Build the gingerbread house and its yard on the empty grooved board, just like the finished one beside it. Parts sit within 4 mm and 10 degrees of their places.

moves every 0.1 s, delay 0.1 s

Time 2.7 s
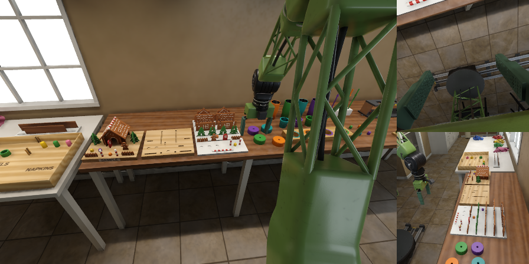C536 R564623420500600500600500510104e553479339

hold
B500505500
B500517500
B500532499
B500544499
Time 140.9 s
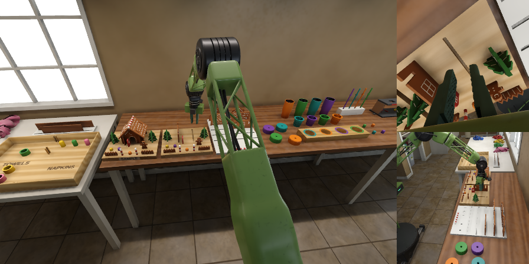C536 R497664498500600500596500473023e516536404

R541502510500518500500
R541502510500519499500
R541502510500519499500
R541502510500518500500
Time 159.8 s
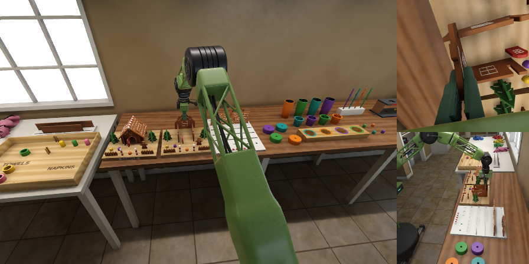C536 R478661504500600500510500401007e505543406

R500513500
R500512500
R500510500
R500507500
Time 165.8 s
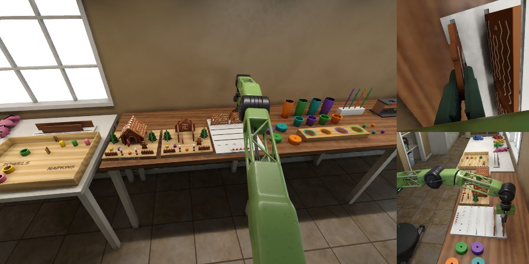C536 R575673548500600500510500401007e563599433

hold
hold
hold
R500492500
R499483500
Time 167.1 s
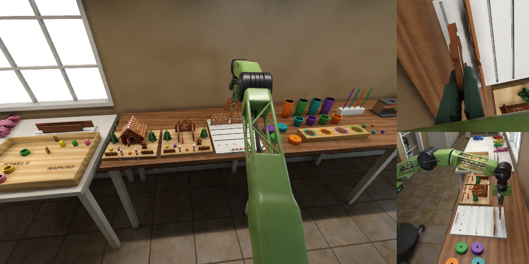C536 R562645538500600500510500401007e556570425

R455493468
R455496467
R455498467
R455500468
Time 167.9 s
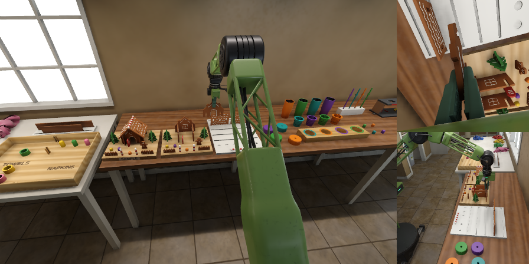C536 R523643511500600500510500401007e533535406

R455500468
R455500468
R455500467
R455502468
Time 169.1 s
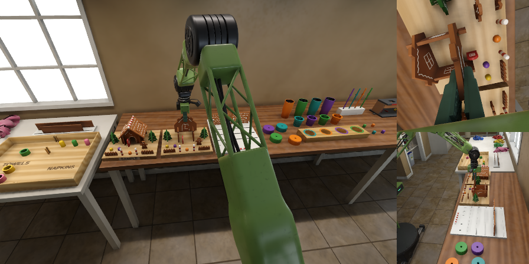C536 R481650480500600500510500400007e508520389

hold
hold
R500501500
R500503500
R500510500
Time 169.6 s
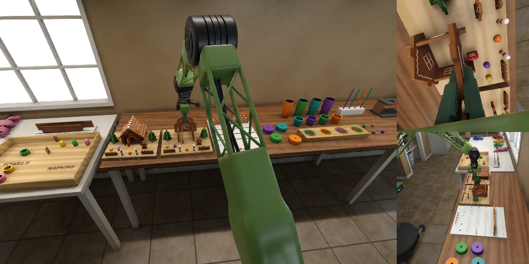C536 R481650481500600500509500400007e507521390

R500517500
R500520500
R500518500
R500514500
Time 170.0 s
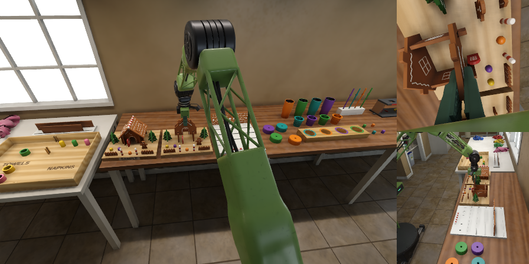C536 R481657481500600500509500400007e507523392

R500510500
R500505500
hold
hold
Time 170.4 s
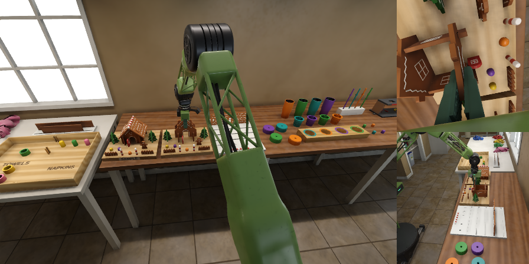C536 R481661481500600500509500400007e506526394

hold
R500505500
R500510500
R500513500
R500512500
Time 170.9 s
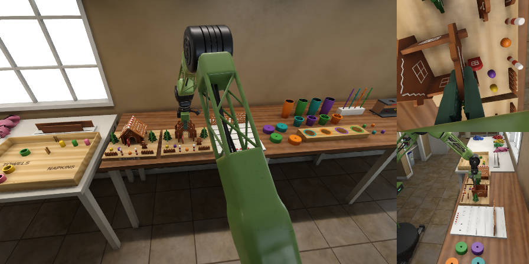C536 R481664481500600500509500400007e506527395

R500510500
R500507500
R500503500
hold
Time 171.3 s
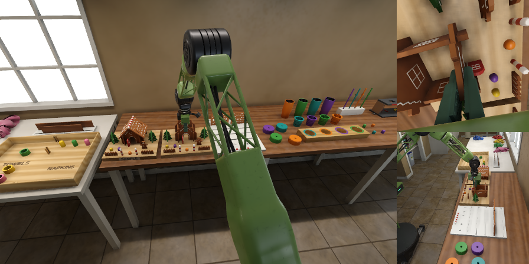C536 R481668481500600500509500400007e505529397

hold
hold
R500500500500500500515
hold
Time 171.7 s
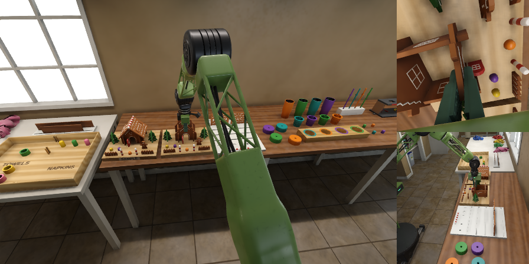C536 R481668481500600500509500400007e505529397

hold
hold
hold
hold
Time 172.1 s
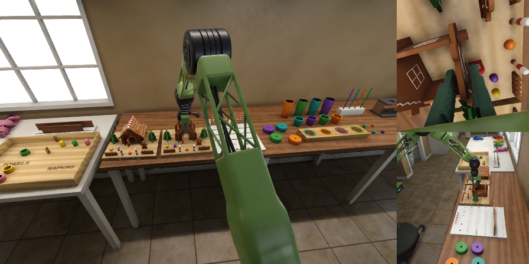C536 R481668481500600500509500400022e505529397

hold
hold
R500492500
R500483500
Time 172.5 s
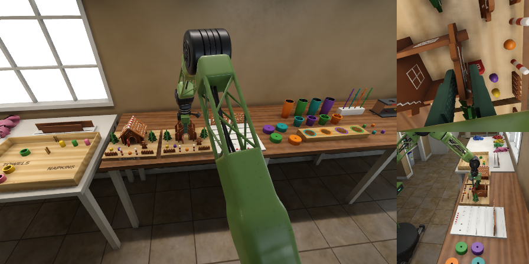C536 R481668481500600500509500400022e505529397

R500472499
R503468501
R516469509
R531477517
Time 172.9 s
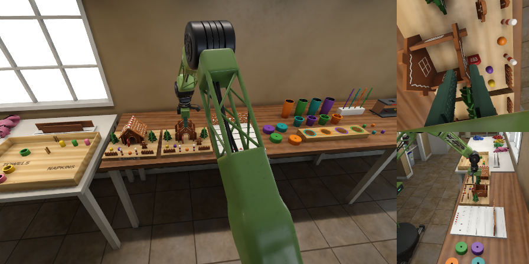C536 R482655481500600500509500400022e507524393

R542489523
R546497526
R548503527
R549505527
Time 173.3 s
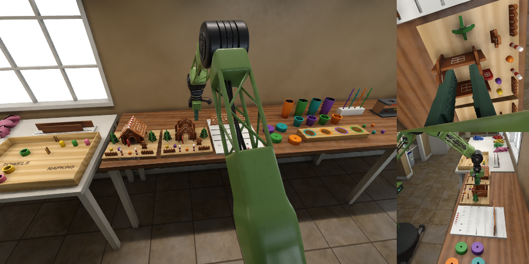C536 R500651491500600500509500400022e517524395

R548505526
R548506526
R548507527
R548505526
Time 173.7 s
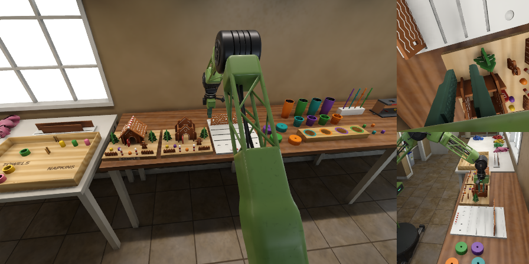C536 R521653502499600500509500400022e529531402

R548506526
R548506526
R548507527
R547506527
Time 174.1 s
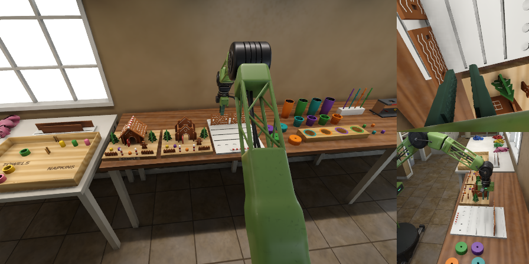C536 R542656514499600499509500400022e541540409

R547507526
R547507526
R543506524500499499500
R538507521
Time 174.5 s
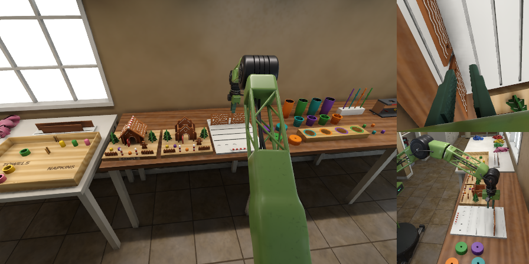C536 R562659525500600499509499400022e553552417

R531507517501500500500
R525507514
R517506509
R512506506
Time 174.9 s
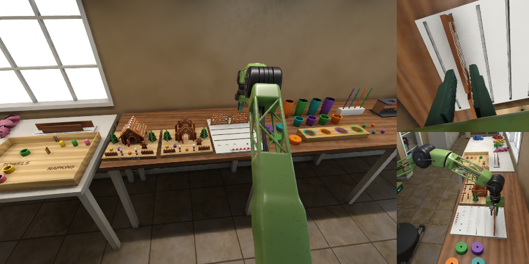C536 R575661531500600500510500400022e562563422

R506504503
hold
hold
hold
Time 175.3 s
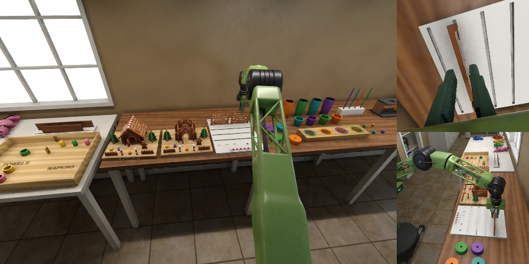C536 R577663533500600500510500400022e564566423

R500505500
R500511500
R500518500
R500522500
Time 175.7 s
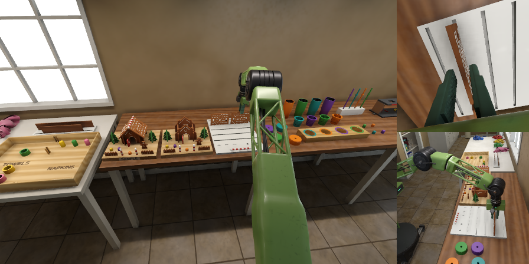C536 R577666533500600500510500400022e563567423

R500522500
R500520500
R500515500
R500510500
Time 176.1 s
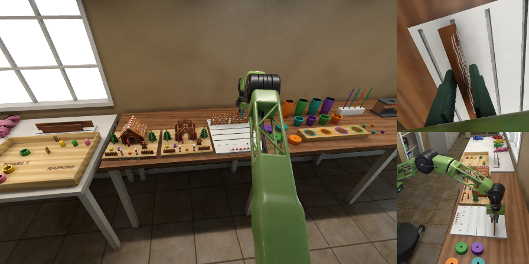C536 R577675533500600500510500400022e564571425

hold
R500501500
R500500500500500500478
hold
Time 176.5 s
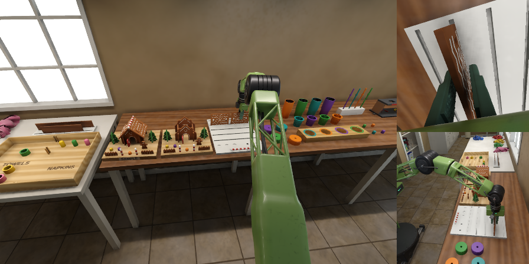C536 R577677533500600500510500400021e564573425

hold
hold
hold
hold
R500492500
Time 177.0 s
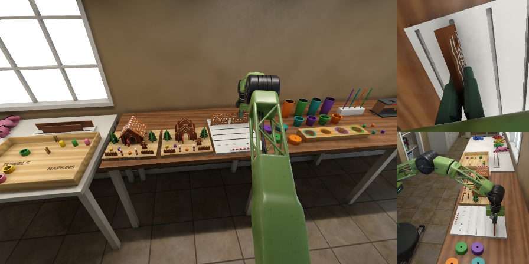C536 R577677533500600500510500400006e564573425

R499483500
R499472500
R498465499499498499500
R496458497497493497500
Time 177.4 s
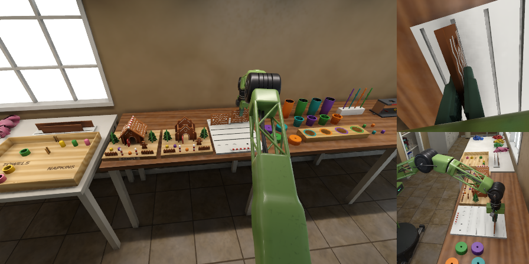C536 R577670533500600500510500400006e563569424

R492454494495488494500
R486457490494485493500
R478465487494484492500
R471480485494483492500
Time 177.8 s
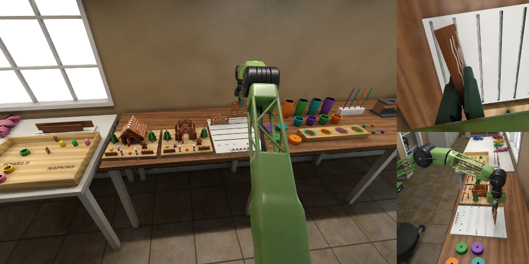C536 R573652530507600495525493403006e558562422

R466491482494483492500
R465498481493484492500
R465498482493484492500
R466500483494484493500
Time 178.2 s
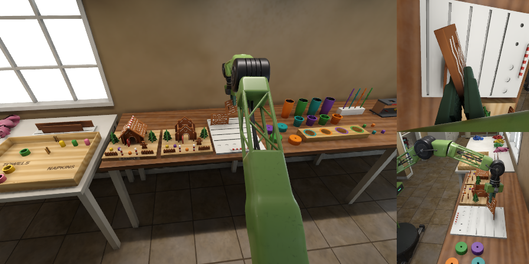C536 R559646523521597489547481414006e545554418

R467499484494484493500
R467497484494484493500
R467499484493483492500
R468499484493483492500
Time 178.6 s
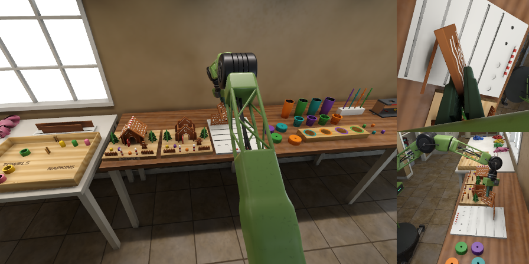C536 R545646516534593488563468430006e532549415

R467498485494484493500
R467498485494484493500
R467498484494484492500
R466499485494484492500
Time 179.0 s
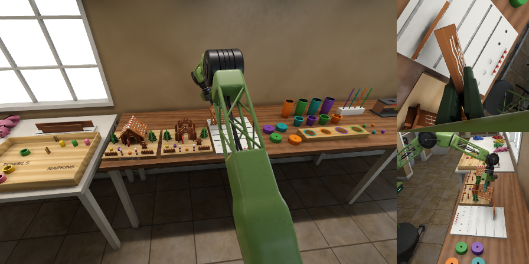C536 R531645509547587489574454451006e519545411

R466499485494484493500
R465500484494484493500
R464501484494484492500
R462504484494484492500
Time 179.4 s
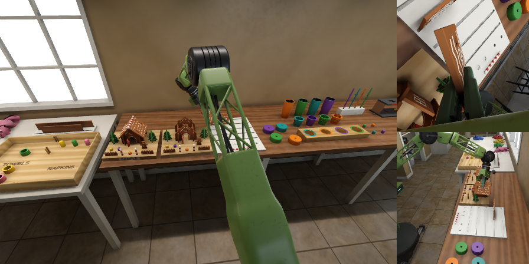C536 R516645503559581495577442474006e506542406

R462508485494484493500
R466514486494485494500
R471519488495487494500
R479522491497491496500
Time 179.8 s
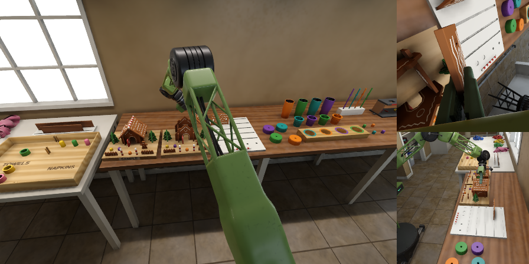C536 R500648496567574503574433498006e492542402

R487522494498495498500
R495519498499498499500
R498515500
R499508500
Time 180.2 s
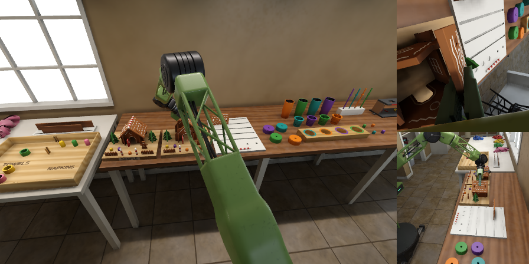C536 R494658494570571507570429507006e486546402

hold
hold
hold
R499500500
hold
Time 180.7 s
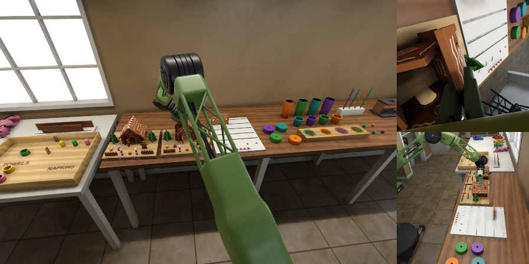C536 R494660494570571507570429507006e486548403

R498501500
R497502500
R496503500
R497503500
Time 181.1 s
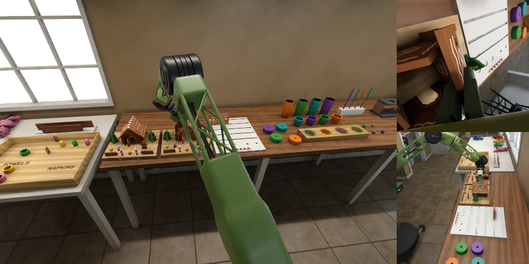C536 R493660494570571507570429507006e485548403

R498502500500499500500
hold
hold
hold
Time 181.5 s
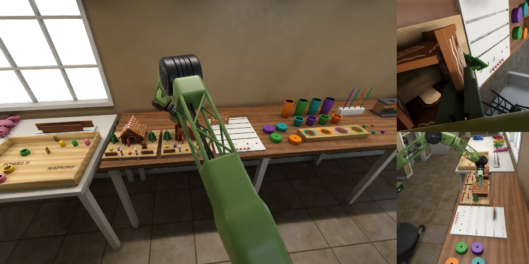C536 R492661494570571507570429508006e485549403

R499501500
R498502500
R498502500
R498501499
hold
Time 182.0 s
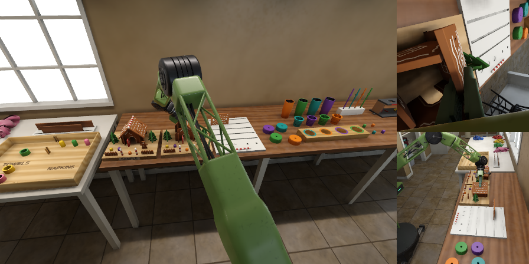C536 R491662494570571507570429508006e484549403

hold
hold
R500500500500500500513
hold
hold
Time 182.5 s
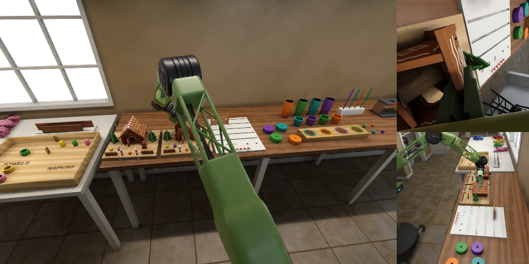C536 R491662494570571507570429508007e484549403

hold
hold
hold
R494495500
R488488499
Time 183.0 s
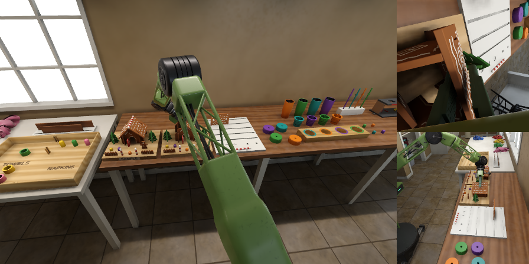C536 R491662494570571507570429508019e484549403

R481480498
R478475498
R485471504499496502500
R496471511498492504500
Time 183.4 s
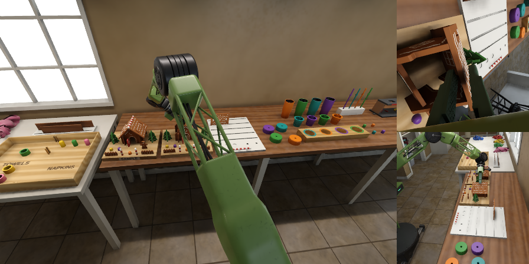C536 R484654493570571507570429508019e481547400

R514481516496488506500
R526495519495485508500
R533501519496484509500
R531503518496483509500
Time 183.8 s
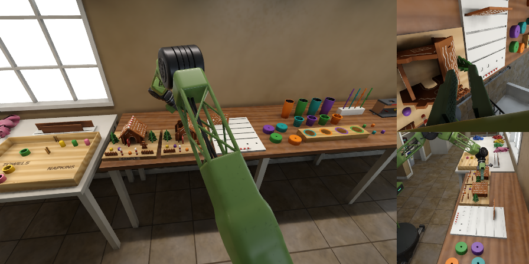C536 R488646499562577514574436523019e488539398

R529505516496483509500
R529506515495484509500
R528505514495484509500
R526505514496483509500
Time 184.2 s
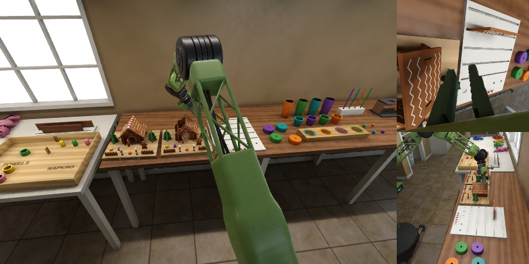C536 R501648506547586523573448545019e501533399

R526505513496483509500
R526505513496484509500
R526506513495484509500
R525505512495483509500
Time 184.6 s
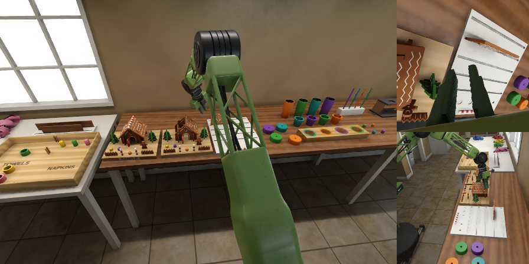C536 R512651512529592526565461565019e515530400

R525505512496483509500
R525504512496484509500
R525504512495484509500
R525505511495483509500
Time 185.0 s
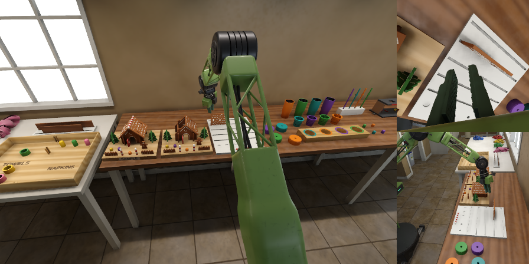C536 R523652517510596525551474582019e528532403

R526505511496483509500
R527504511496483509500
R528505511495483509500
R528505511495483509500
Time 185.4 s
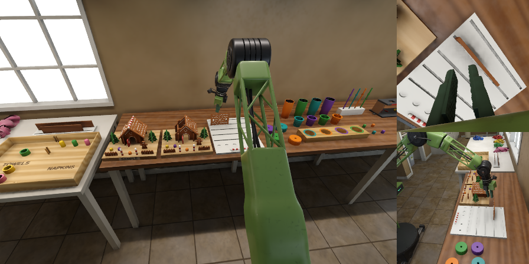C536 R535654522492598518532485594019e541538409

R529506511496484509500
R530508512496484508500
R529508511496485508500
R525509510496487507500
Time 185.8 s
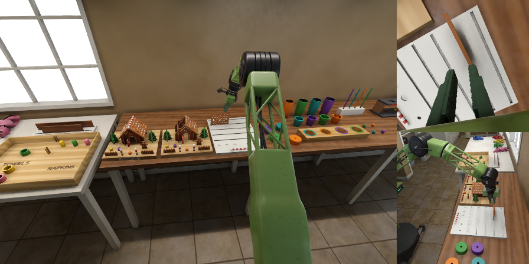C536 R547657527476597507509495599019e555551416

R522510508497489506500
R517511506498491505500
R513511504499495503500
R507510503499498501500
